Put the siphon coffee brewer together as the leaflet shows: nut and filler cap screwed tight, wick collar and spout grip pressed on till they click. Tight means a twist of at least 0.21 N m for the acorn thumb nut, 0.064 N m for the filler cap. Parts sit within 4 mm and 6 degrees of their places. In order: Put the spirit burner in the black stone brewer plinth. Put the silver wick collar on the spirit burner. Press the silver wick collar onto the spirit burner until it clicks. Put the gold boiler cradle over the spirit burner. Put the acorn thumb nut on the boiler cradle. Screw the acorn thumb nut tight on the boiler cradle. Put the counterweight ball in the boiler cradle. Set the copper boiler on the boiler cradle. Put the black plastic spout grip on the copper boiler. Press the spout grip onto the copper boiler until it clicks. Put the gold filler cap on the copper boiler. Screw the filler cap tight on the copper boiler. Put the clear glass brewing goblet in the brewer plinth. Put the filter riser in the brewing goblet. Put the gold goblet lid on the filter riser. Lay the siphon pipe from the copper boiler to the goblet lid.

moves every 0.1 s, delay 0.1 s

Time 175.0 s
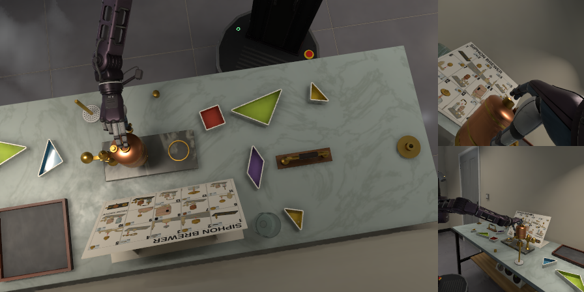C579 R440764308508577437509436424079t513493604i520585605m506585605r491534555l482533550e454722411

R501506501e498510503
R501507502e498510503
R501509502e499509502
R501511500e499511500
R500512499t500495499e500509500
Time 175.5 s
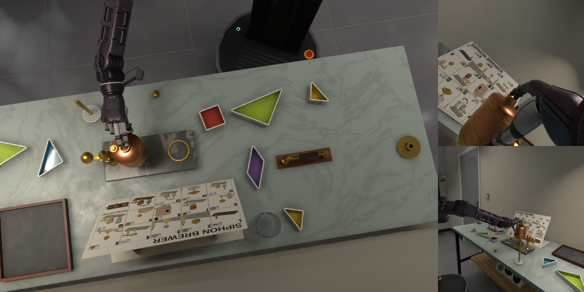C579 R440766309508577436509436424075t512498605i520585605m506585605r491534555l482533550e453725412

R500513499t500492498
Rt500490498i501498501m499500500
Rt501485497i501499501m499502501
R500507497t501482495i501500500m499504500
R500501496t501480493m499504500
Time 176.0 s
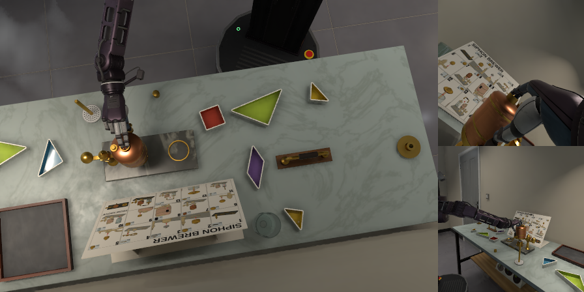C579 R440767309508576436509436424072t512502606i519588605m506586605r491534555l482533550e453726412

R501495496t501480492
R501489497t502481492m499505500
R501488499t503490496i501503499m500501500
R502492500t500504503i500503499m500499500
Rt499509505
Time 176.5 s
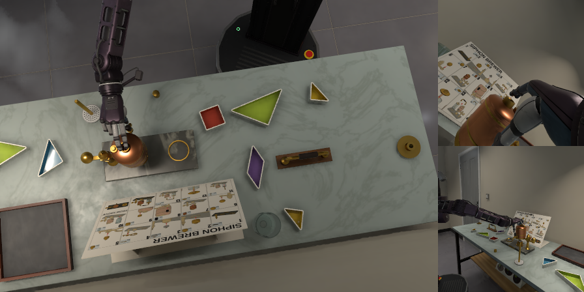C579 R440764308508577437509436424081t514480598i520585606m505590605r491534555l482533550e453724412

Rt498510504
Rt499508503i500499500m500496500
R501501501t499511503i500496501m500495501l500500499
R501503502t499503501i500499500m500498500l500499500
R501505502i500503499m500499500
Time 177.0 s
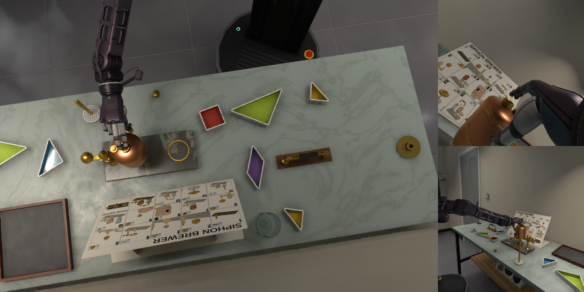C579 R440763308508577436509436424079t513493604i520583606m505586605r491534555l482533550e453724412

R501505501
R501506501i500504499
R501507501
R501508502
R501510501t501499500
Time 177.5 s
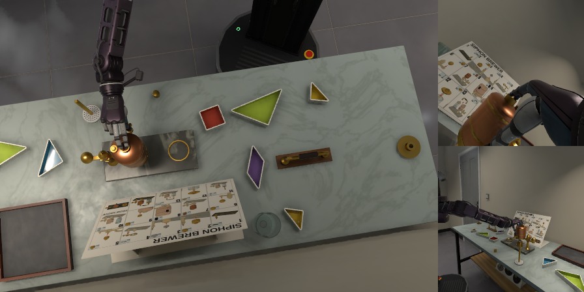C579 R440766308508577436509436424078t512494605i520584606m505585605r491534555l482532550e453726412

R501513500
R501517499t501496499
R500517498m501497500
R500516497501499500500t502490497i501502499m501499500
R500510494t503487496m501498501
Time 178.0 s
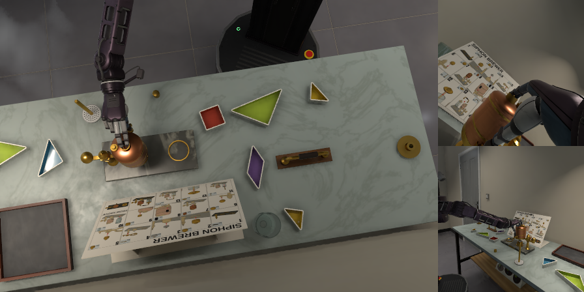C579 R440767310508576436509435424076t511499606i519587605m505590604r491534555l482532550e453727413

R501502493t503485496
R502494494t502484495i501502499
R502488496t502486496m499498501
R502489498t501490496m499500500
R502492500t499503501i500503499
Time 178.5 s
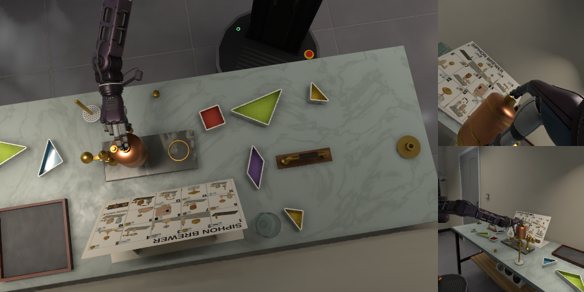C579 R440765308509577437510437423081t514485602i520585606m506588605r491534555l482532550e453724412

R502497501t498507503m500501500
Rm500501500
Rt499504502
R501492501
R502482501t500503501i500499500m500497500
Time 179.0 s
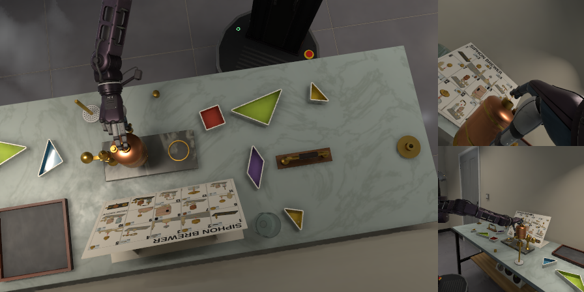C579 R440763308509577437510436424081t512489603i520586605m505588606r491534555l482532550e453723412

R502474502t500514501i500489500m500489500
R502471504501499501500t500513501m500489500e500483506
R504478509504497501500t500512500m500489500e500483507
R505489514507495501500t500509500i500492499m500488500e500485508
R506499519509493501500t500512500i500489500m500488500e499488509
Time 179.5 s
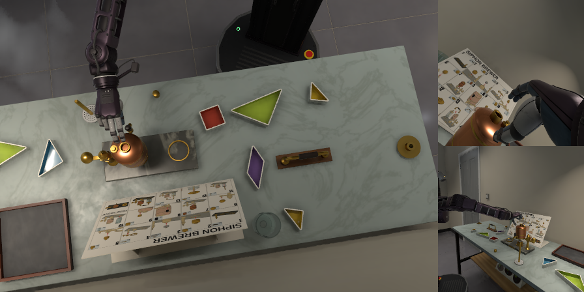C579 R440752310509578439512438423060t513503605i520575605m505577605r491534555l482532550e453716414

R508505522510492502500t500503500i500492500m500492500e498490510
R508510523510492503500t501511499m500496499l500501499e498492510
R508512524510492503500t500501500i500498500m500497500l500501500e497495510
R508515524511492503500t500503500i500497500m500497500e497498509
R509516523511491503500t500512498i499492499m500493499l501500500e497501509
